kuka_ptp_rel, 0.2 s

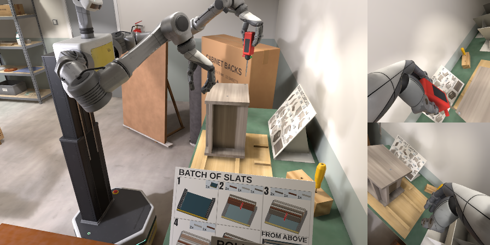R joints 67 65 -35 109 78 -95 44, 654 -292 1185, -17 0 -98, 97 17 -17, 24, tips 15 30 134, 24 70 136, 7 71 135, -12 72 131. L joints 90 36 -43 62 65 -81 16, 848 147 1269, 7 1 -100, -92 39 -6, 35, tips 12 -10 136, 26 -60 136, 10 -62 137, -12 -53 132. Torso joints 862. Base. Camera 807 -1200 1509, -20 87 -45, 98 21 -3

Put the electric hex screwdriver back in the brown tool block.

R: GRIP(23.7)
L: PTP_REL {A1 0.01, A2 -0.02, A3 0.00, A4 -0.06, A5 0.00, A6 0.01, A7 -0.03}
L: GRIP(20.6)
L: SET_thumb({thumb_x 0.1, thumb_y -0.5, thumb_z 1.0})
L: SET_middle({middle_x 0.6, middle_y 2.7, middle_z -1.1})
